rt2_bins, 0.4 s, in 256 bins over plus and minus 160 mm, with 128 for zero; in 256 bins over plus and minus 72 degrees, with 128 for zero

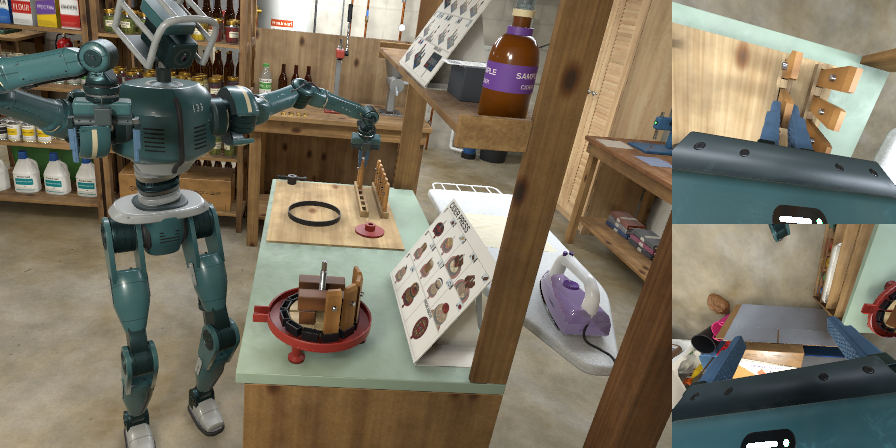R 372 -238 409, 0 0 -100, 26 97 0, 110. L -75 823 144, -20 13 -97, 52 85 1, 11. Base. Camera 1565 -489 798, -73 54 -41, 56 82 9

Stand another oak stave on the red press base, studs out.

0 128 128 128 128 128 128 0 164 101 168 128 128 113 255 128 128 128
